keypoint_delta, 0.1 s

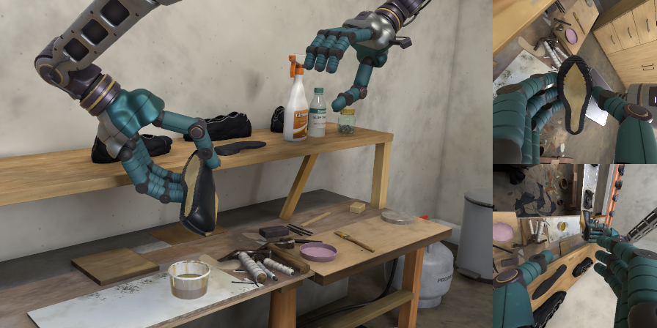R 217 104 1341, -62 62 -49, -44 -79 -43, 100, tips 0 -67 232, 37 61 234, 0 61 234, -37 61 234. L -110 290 1113, 71 67 22, 71 -66 -24, 76, tips 0 53 231, 37 -48 234, 0 -51 234, -37 -39 235. Camera 587, 1 23 97, 100 -3 0

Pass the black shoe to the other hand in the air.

R508514495476485480496458493t500500500i500503500m500503500r500503500 L512488508501473520537470508t500473493i500514497m500515497r500515496
